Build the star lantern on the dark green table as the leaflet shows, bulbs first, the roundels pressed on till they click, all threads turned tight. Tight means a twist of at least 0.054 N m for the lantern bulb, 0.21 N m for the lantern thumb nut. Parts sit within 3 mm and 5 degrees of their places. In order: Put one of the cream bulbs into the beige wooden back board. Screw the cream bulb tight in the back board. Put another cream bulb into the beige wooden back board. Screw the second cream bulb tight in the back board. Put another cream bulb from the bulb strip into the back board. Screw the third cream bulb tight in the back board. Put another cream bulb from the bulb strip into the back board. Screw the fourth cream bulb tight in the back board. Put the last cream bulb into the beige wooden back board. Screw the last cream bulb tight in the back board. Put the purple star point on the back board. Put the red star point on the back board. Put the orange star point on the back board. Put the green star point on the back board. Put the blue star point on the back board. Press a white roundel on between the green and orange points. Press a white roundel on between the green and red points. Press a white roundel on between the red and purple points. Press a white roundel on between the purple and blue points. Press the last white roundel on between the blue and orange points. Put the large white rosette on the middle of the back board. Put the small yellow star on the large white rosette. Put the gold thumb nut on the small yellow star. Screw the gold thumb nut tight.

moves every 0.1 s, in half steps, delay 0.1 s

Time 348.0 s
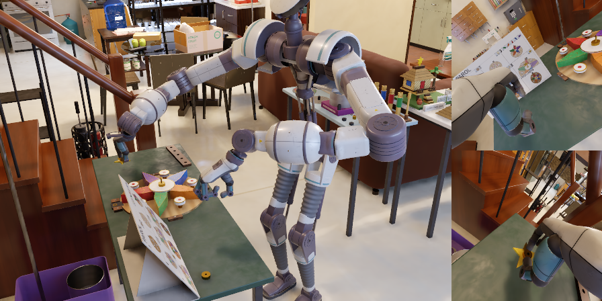C525 R378732725499600501444499583009t524537633i527576635m509555579e442663804 L484710595500600500597500524023t524472633i525412635m508446593e618640562

R593474401499436497500e497496501
R594474399498436499500e497498497
R592474399498436499500e496500488
R594474399499438497500e493502480
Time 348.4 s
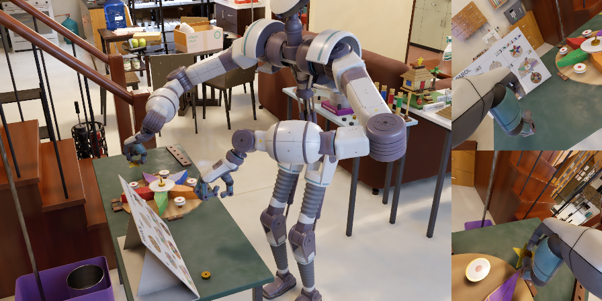C525 R397727704499600501413499548009t524537633i527576635m509555579e441663802 L485710595500600500597500524023t524472633i525412635m508446593e618640562

R593476401499442497500e491506473
R590480402498444499500e492512465
R582486408498452499500e492514460
R572494421498462499500e495516459
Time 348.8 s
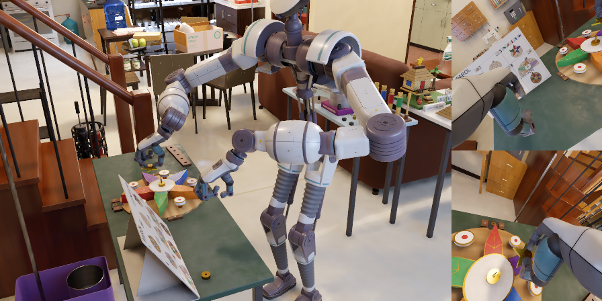C525 R416723683499600501401499510008t524537633i527576635m509555579e439665795 L485710595500600500597500524023t524472633i525412635m508446593e618640562

R553506443498472499500e499516470
R531514465498482499500e501512481
R515516484
R504512495
